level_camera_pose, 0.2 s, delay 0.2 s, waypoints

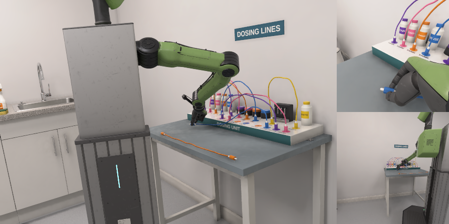R 110 389 1570, -38 88 29, 59 -1 81, 2, tips 16 34 124, 16 58 125, 6 44 66, -10 41 58. Base. Camera 1220, -2 19 98, 100 9 0
R528597642462588529559499581002t500500500i500500500m500500500r500500500 B500500500

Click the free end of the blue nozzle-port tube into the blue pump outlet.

R525583642495596529554478581000t501510497i502490496m500501497r500501498 B499500500
